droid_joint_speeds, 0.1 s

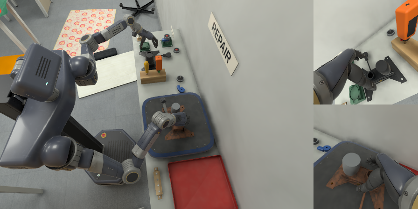R joints 7 54 -47 83 31 -79 47, 578 46 121, -4 34 -94, 99 12 0, 88, tips 15 -4 124, 21 99 126, 4 99 125, -12 99 122, -28 99 105. L joints 95 84 -76 64 100 -69 -30, 413 624 155, 1 -8 -100, -100 -6 0, 96, tips 15 12 123, 20 -102 125, 4 -107 125, -13 -107 122, -28 -104 102. Torso joints 500. Base. Camera 460 -374 1039, 0 49 -87, 100 -3 -2

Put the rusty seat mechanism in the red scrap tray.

[0.01, -0.14, -0.18, -0.10, -0.09, 0.27, 0.07, 0.08, 0.000, 0.000, 0.000, 0.000, 0.000, 0.000, 0.000, 0.000, 0.000, 0.000, 0.000, 0.000, 0.000, 0.000, 0.000, 0.00, -0.03, -0.01, 0.01, -0.01, 0.02, -0.01, 0.00, 0.000, 0.000, 0.000, 0.000, 0.000, 0.000, 0.000, 0.000, 0.000, 0.000, 0.000, 0.000, 0.000, 0.000, 0.000, 0.014, 0.000, 0.000, 0.00]
